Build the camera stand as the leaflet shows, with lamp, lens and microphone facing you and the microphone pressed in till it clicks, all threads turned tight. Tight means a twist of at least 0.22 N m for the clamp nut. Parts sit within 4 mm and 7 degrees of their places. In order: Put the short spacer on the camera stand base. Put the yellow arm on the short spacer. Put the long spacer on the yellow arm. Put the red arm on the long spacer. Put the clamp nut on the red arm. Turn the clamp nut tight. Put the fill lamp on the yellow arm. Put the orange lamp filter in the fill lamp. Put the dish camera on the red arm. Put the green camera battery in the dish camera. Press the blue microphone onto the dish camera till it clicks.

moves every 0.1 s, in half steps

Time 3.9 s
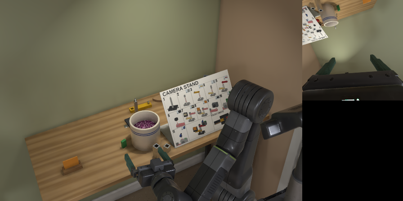C537 R481698438460507592409482462110e561644432

R501500503
R501494503
R501480503e502482501
R502464501e500464500
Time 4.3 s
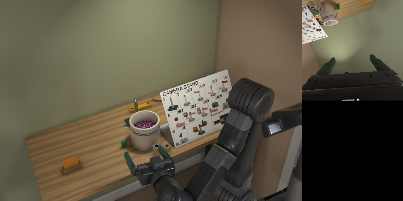C537 R481695438460507592409482462110e562642433

R500454500e500456500
R499454502e502458501
R501460503e500458500
R501474503e495464496
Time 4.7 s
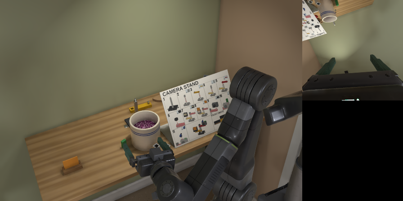C537 R481686438460507591409482462110e562633433

hold
hold
hold
hold
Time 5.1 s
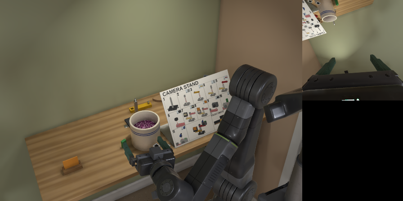C537 R481686438460507591409482462110e561631432

hold
B501499500
B506494500
R501500503 B513487500
B520479500
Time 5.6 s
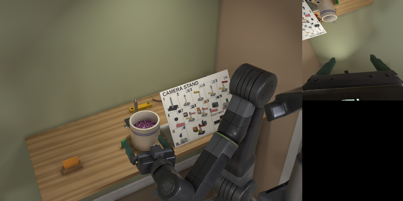C537 R482686441460507592409482462110e563631436

B526473500
B532467500
B537462500
B540457500
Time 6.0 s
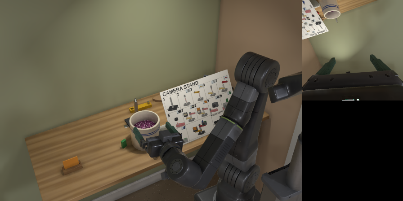C537 R489686459460507592409482462110e570631453

B543454500
B546452500
B547451500
B547451499
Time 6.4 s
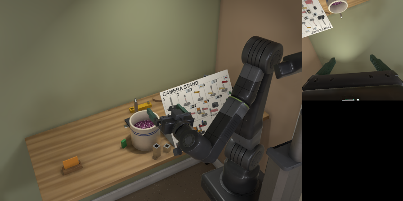C537 R500686486460507592409482462110e581631479

B546452499
B544455500
B540458500
B536462500
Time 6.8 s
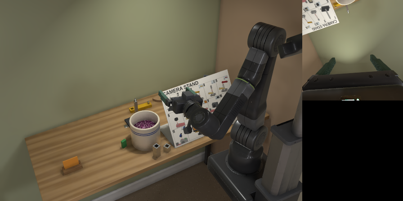C537 R511686512460507592409482462110e592631505

B531468500
B526474500
B519480500
B512487500
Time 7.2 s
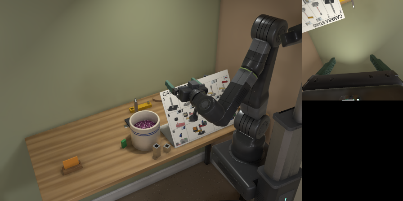C537 R518686527460507592409482462110e599631520

hold
hold
hold
hold
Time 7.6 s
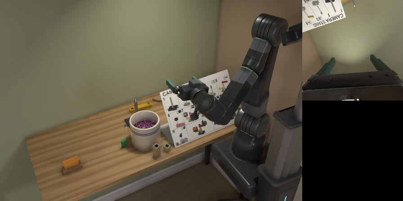C537 R518686528460507592409482462110e599631522

hold
E501500
E515505
E538512
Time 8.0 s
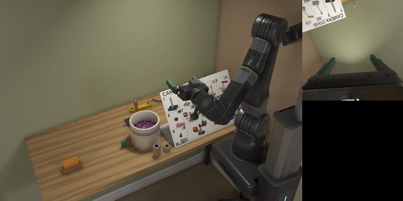C537 R518686528460507592409482462110e599631522

E558519
E560519
E541513
hold
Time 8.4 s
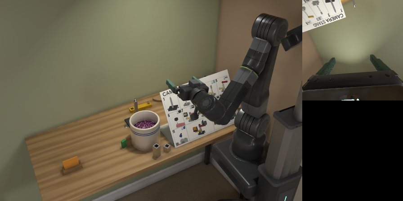C537 R518686528460507592409482462110e599631522

hold
hold
hold
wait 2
R499512502495496496460
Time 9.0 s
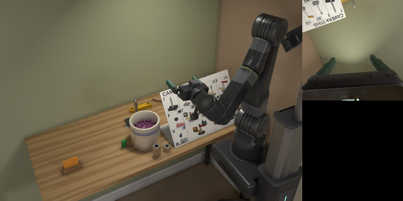C537 R518686528460507592409482462110e599631522

R495526503489494494460
R492538504485490490460
R490546503482488488500
R490552503480486487460
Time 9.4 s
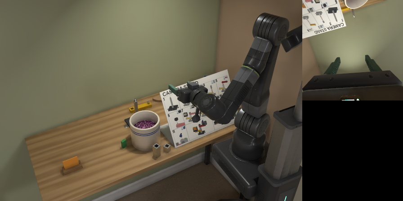C537 R517693528455519587411484458070e601631523

R489556501480486487471
R489558501478486485500
R489560501478486485500
R490564503478484485500
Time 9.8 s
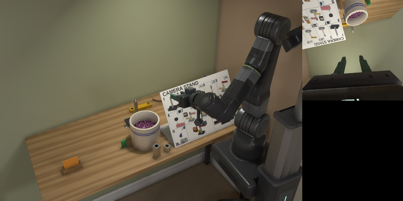C537 R514706528449536578414487451041e603631525

R490568503478484485500
R490570503478484485500
R493570502478482485500
R495574503480482484500
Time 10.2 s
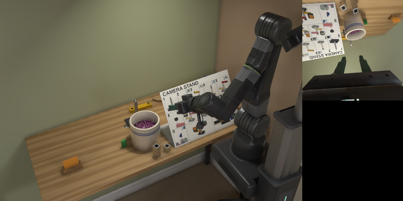C537 R512721529445554565419487442041e604631524

R496578505481482485500
R495586503482482484500
R495594503482480481500
R493602505483480479500
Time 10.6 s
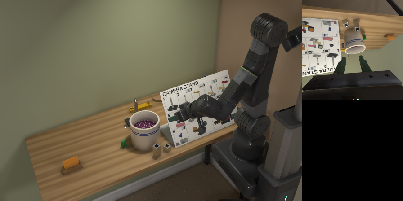C537 R511740529446568549426489433041e597631520

R495606506483480479500
R497610508487482477500
R498614509490482474500
R497610510493484477500
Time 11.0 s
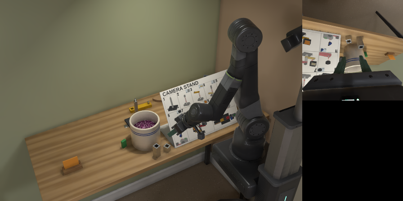C537 R509764530453581535435495424041e572634518

R497600513495486481500
R496576512496490486500
R494548511498494493500
R496522505500496497500
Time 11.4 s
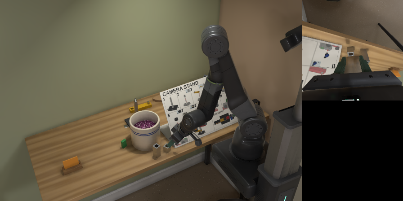C537 R508781533460586530440500420041e550642525

hold
R502498501
R502498501
hold
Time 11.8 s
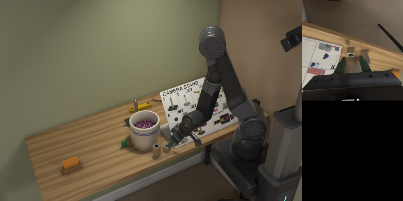C537 R508782533460587530441500419041e549643526

hold
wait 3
R496518515
R490538525
R483550528
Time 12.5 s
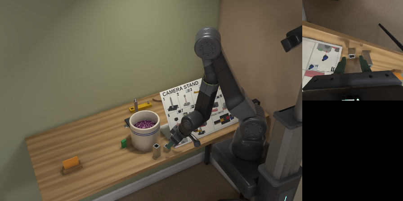C537 R507786536460587530441500420041e543646530

R480548522
R485538516
R490526510
R496512505
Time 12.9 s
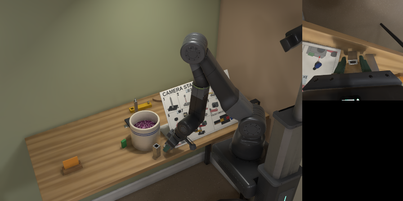C537 R503795540460587530441500419041e533654536

hold
R503500500
R503500500500500500460
hold
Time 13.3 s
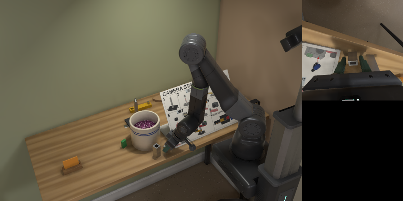C537 R503796540460587530441500419041e532655536

hold
hold
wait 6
R502496501
hold
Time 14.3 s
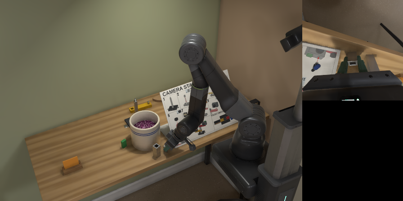C537 R503796540460587530441500419027e532654536

R503498500
hold
hold
R502474501499506502500
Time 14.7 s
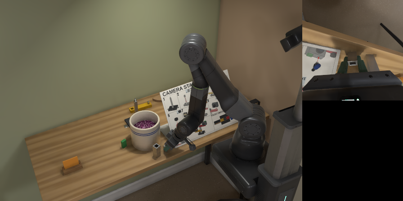C537 R503796540460587530441500419027e532654536

R502452501496512505500
R502446501492520507500
R500454503490528510500
R500460503487532510500
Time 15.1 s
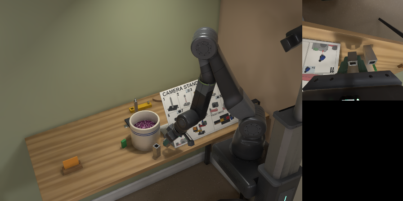C537 R503786540460587530432494427027e544646531

R502466501486534512500
R503468502486534512500
R505470504486534512500
R503470505487534513500
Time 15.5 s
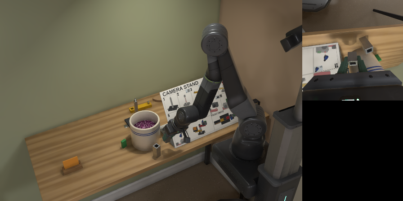C537 R503779540461587531417481448027e552641528

R503470505487534513500
R505468507486532512500
R507468508486532512500
R507468511486534512500
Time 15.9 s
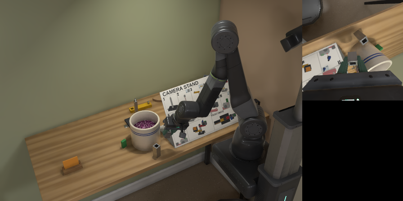C537 R503773542461587531409469473027e561637525

R507468511486534512500
R508468512487532513500
R507470513487532513500
R506472515486534512500
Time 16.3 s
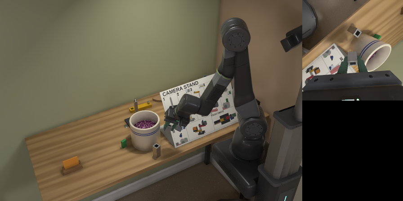C537 R505765544461586532409458503027e570634523

R505472517486534512500
R502474517486534512500
R498476516486534512500
R495478516487534513500
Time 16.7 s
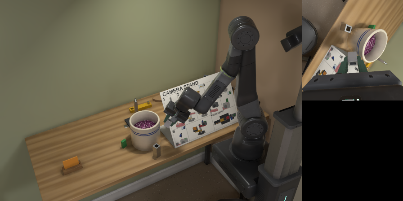C537 R505760547461587532416453528027e576633521

R493478515488532511500
R490478515487532510500
R490482515486534512500
R489484514486534512500
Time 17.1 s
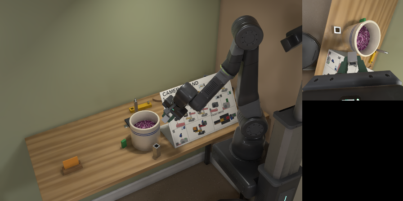C537 R503755551462587532433450555027e579632521

R487484513487534510500
R484484513485532509500
R484486513485532509500
R484488513485534509500
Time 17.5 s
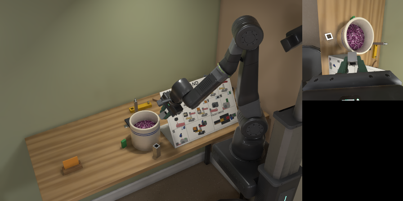C537 R500752554464588532453453575027e579632521

R484490513485534509500
R483490515485534509500
R483492515485534506500
R483494515485534506500
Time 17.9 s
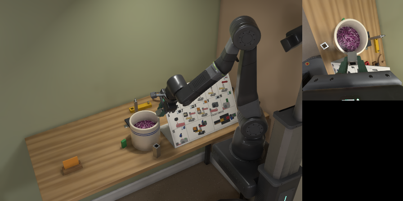C537 R496751556466589531474459588027e577633522

R482494516484534508500
R482494516484534508500
R482494516484534508500
R482494516485534506500
